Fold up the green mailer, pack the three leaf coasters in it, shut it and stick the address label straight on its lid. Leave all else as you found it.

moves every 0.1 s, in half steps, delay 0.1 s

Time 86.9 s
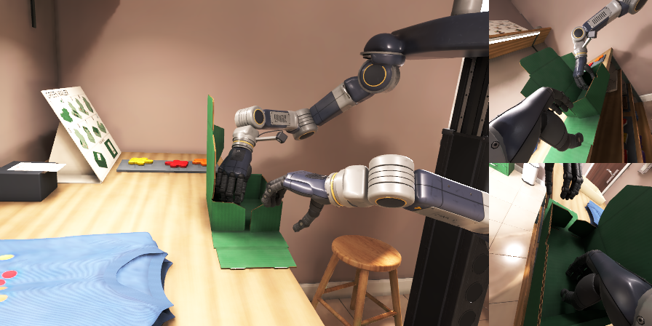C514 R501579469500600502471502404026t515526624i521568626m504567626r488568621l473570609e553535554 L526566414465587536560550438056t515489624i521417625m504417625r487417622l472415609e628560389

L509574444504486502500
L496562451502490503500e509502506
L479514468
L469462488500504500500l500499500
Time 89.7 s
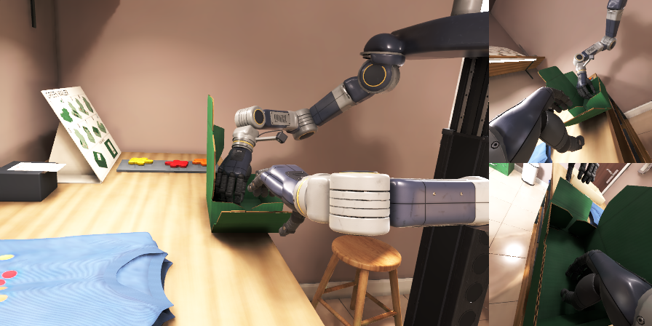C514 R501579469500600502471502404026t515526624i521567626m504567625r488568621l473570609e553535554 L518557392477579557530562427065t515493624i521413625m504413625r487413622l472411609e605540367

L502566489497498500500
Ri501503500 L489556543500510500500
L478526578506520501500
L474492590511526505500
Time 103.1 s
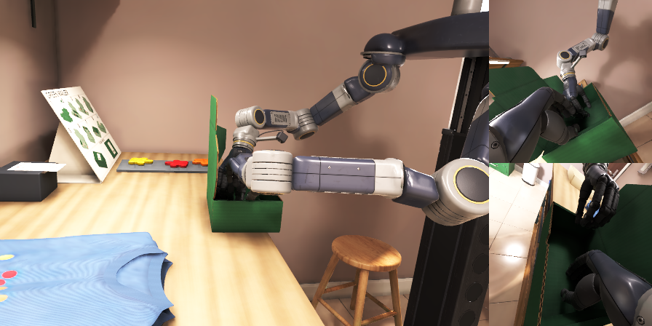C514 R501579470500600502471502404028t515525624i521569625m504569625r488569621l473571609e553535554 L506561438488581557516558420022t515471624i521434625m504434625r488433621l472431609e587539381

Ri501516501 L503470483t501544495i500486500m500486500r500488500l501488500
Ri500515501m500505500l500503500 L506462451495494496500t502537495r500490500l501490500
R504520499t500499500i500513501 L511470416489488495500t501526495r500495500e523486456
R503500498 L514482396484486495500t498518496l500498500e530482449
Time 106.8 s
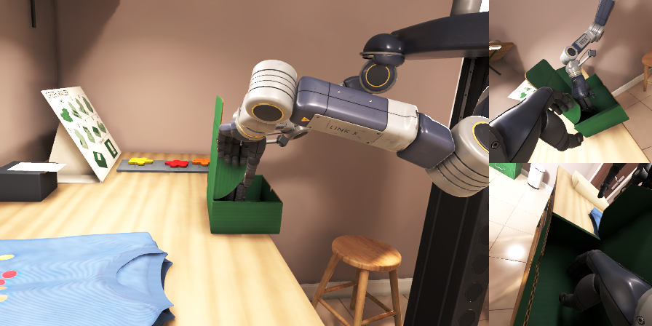C514 R501579456500600502477502403041t515519625i521574625m504576625r488576621l472578609e546533545 L502543413491594532524533409053t515487624i521419625m505418626r488419621l473417609e583522369

Ri500512501 L507474458506488501500m499502500
Ri500513501 L502492486
hold
Rm501502502
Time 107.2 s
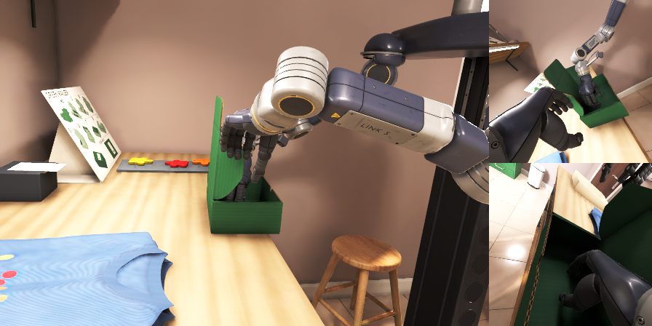C514 R501579455500600502477502403041t515519625i521574625m504576625r488576621l472578609e546533545 L504538403487593535532537413053t515487624i521420625m504419626r488419621l473417609e588522364

L499500498
Ri501514502
L498486504507496503500t500508500i500491500m500492499r500492500l500495500
L495464514516486505500t500513500i500487500m500487499r500487500l500491499
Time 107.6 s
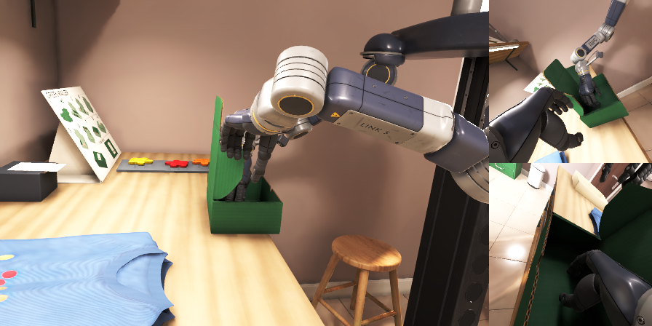C514 R501579455499600502477502403041t515519625i521574625m504575625r488576621l472578609e546533545 L504537403487593535532538413053t515487624i521420625m504419626r488419621l473417610e588522364

Ri501515501m500502501 L492448520522480506500
L492444523525480507500l500494498
Ri500515501 L490444524525480507500
Ri500516501 L486446528525478507500l500497499
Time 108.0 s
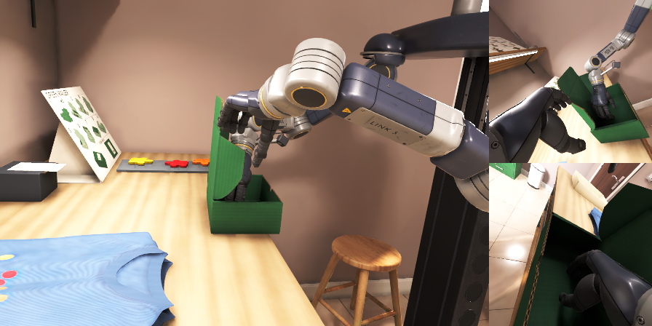C514 R501579456499600502477502403041t515519625i521574626m504576626r488576621l472578609e546533545 L502527408478586546540551424077t515499624i521407625m504407625r488407621l473408608e591526364

L474450536525476507500e504518509
Ri501516500 L461456545522476506500
L450464554518476504500
Ri501517500m500501500 L441470558515478504500
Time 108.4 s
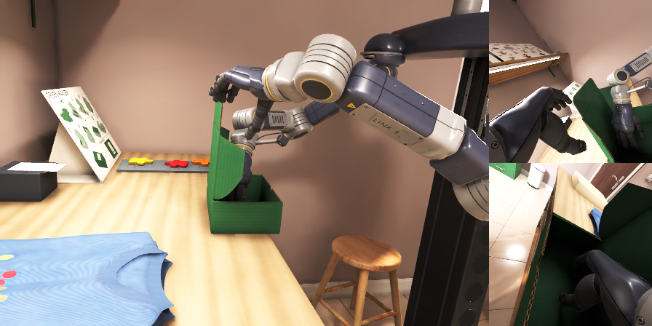C514 R501579456500600502477502403041t515519625i521574625m504576626r488576621l472578609e546533545 L495514418464575556551566445079t515500624i521407625m504406625r488406621l473405607e590530368

L452478547512484503500
L476490522
L495498504501496502500
Rm500500501
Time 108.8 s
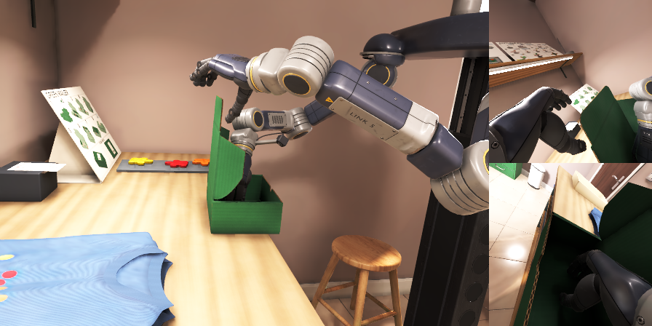C514 R501579456500600502478502403042t515519625i521575625m504576625r488576621l472578609e546533545 L486510426457570557555570454079t515500624i521407625m504406625r488406621l473405607e587530371

Ri501517501
L499514508500504503500
Rm500500501 L498532528499508506500
Rm500499501 L499542540500512507500e498520521
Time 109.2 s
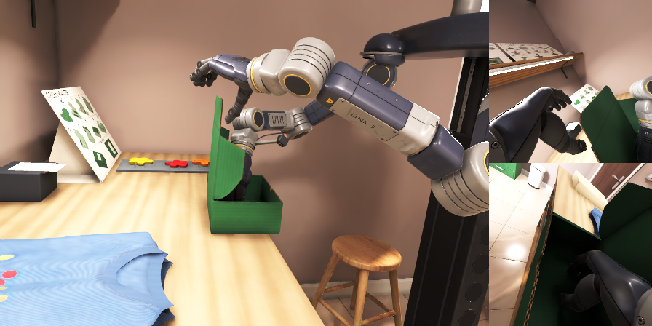C514 R501579456500600502477502403042t515519625i521574625m504576625r488576621l472578609e546533545 L486512428457570557553571453079t515500624i521407625m504406625r488406621l473405607e587532373

L498540538500516507500
Ri501518501 L493532525503522500500
L490520510506530495500
L484512499505534494500
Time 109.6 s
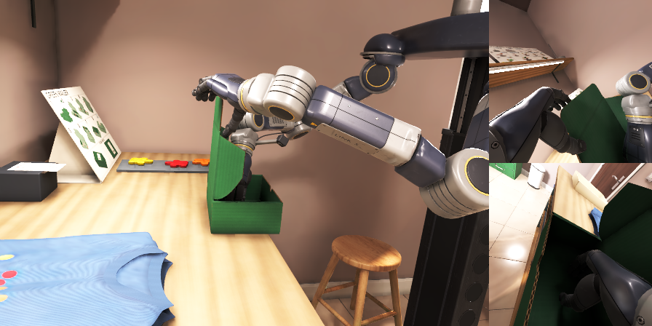C514 R501579456499600502477502403042t515519625i521575625m504576625r488576621l472578609e546533545 L486520435464568564544573447079t515500624i521407625m504406625r488406621l473405607e582532379

L480508497504534495500
Rm500499501 L480506500498530504500
L477506502489520515500t499500500
L480508502483510525500
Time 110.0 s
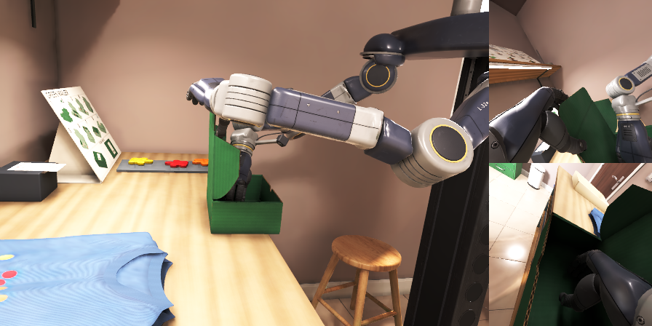C514 R501579455500600502477502403042t515519625i521576626m504575626r488576621l472578609e546533545 L483521436480567571532574440078t517500624i520407625m504406625r488406621l473405607e573522383

Ri501515500 L488510504482504530500t495500500
Rm500499500 L495514504485500533500t493500500i502501501
L499516506487496537500t491500500
Ri500513500 L502520506487494537500t489501499i503502501e529540489
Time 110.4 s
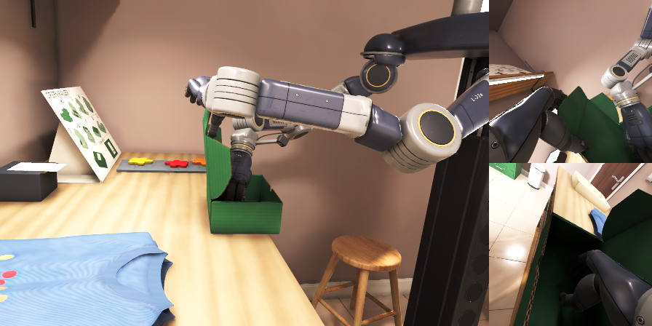C514 R501579455499600502477502403043t515519625i521578625m504575626r488576621l472578609e546533545 L480522436465569564512571430078t522499625i519405625m504406625r488406621l473405607e572522385

L505522506490492537500t488501499e532544489
Ri500512501 L505522506493490537500t488502499
Ri501511501 L506524505493490535500i503501500
Ri501510501 L509528509497484527500t491503499
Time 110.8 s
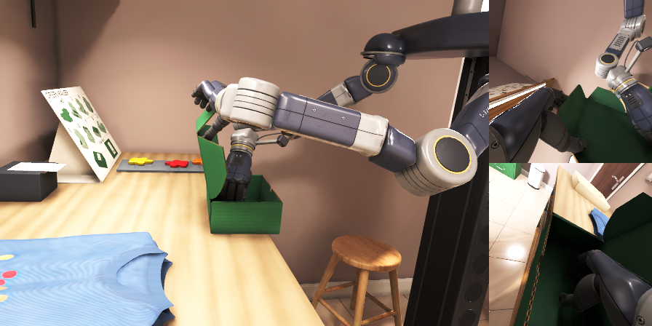C514 R501579455499600502477502403043t515519625i521578625m504575625r488576621l472578609e546533545 L480525437444560556499567426075t515497625i520408626m504406625r488406621l473405607e579532383

L513534511505474514500t493505499
Ri501509501 L517540513510468503500t496506499i503500500
R506526501508498497500 L520540510512466499500t499506499
Ri501508501 L520538508513468493500t502504499
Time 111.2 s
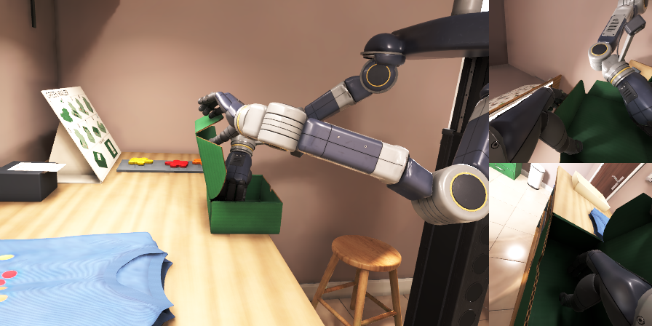C514 R501579455500600502477502403043t515519625i521578625m504575625r488576621l472578609e546533545 L482529438430554547506570429079t508499624i521403625m504406625r488406621l473405607e589543385

Rm500501500 L518536504512470486500t505498501i500506502m500502501r500505500l500505502e553538508
Ri501508501 L515536504510468483500t506491502i499510502m500503501e547528503
Ri501507501 L512536503505466484500t505498501i499510502m500500501r500499500l500499500
L508532501501466487500i500511502
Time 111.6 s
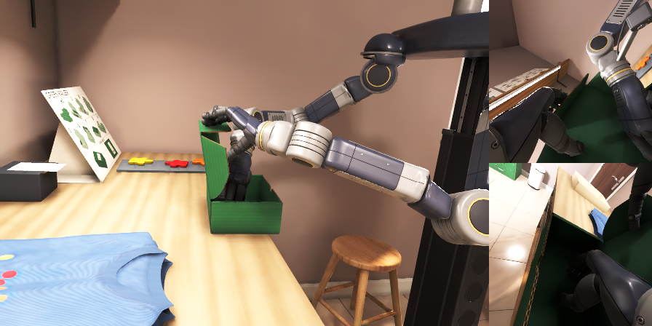C514 R501579455500600502478502403042t515519625i521577625m504575625r488576621l472578609e545533545 L487536439424556532530575441081t513497625i521399624m503404625r488410621l472409609e602553388

Ri501506501 L504526499496468491500i500511501m502505500
L502524499493468490500i500511501m502508500r500499500
Ri501505501 L498522501493468490500i500510501m502509500
Rm501501500 L496520505494466492500m501508500
